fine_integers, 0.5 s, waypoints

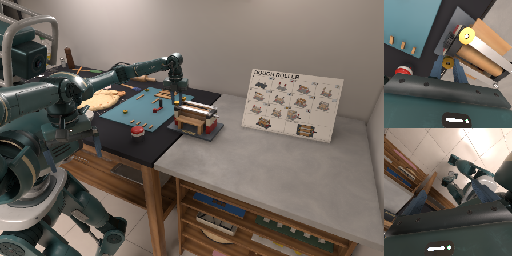R 199 -121 1133, 0 0 -100, -84 -54 0, 110. L 461 434 1040, 1 1 -100, 98 -20 1, 25. Base. Camera 510 -673 1573, 2 85 -52, 100 -2 0
19906,-12063,113309,27487,-15098,5,11000,46063,43374,103983,24297,19903,166,2505,0,0,0

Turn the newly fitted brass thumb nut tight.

19907,-12038,113301,27510,-15103,-41,11000,46221,43463,103977,31240,4520,112,4,1,-7,1
